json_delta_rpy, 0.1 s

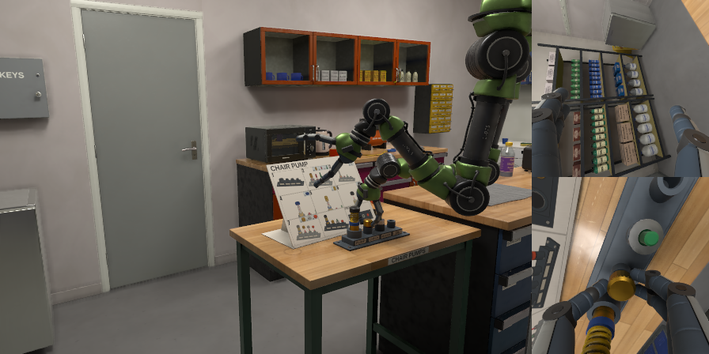R 483 19 80, -1 0 -100, -100 -7 1, 28, tips 0 -23 146, 12 21 147, -12 23 147. L 527 412 367, 87 36 -34, -31 -14 -94, 126, tips 0 75 145, 12 -74 147, -12 -74 147. Base. Camera -13 1423 537, 56 -81 -19, -82 -57 -2

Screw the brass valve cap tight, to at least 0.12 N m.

{"right": {"position": {"x": 0.0, "y": -0.2, "z": 0.5}, "rotation": {"roll": 0.0, "pitch": 0.0, "yaw": -11.7}, "grip": 0.08, "thumb": {"thumb_x": 0.0, "thumb_y": 8.4, "thumb_z": -4.0}, "index": {"index_x": 0.0, "index_y": -6.4, "index_z": -2.5}, "middle": {"middle_x": 0.0, "middle_y": -6.8, "middle_z": -2.5}}}
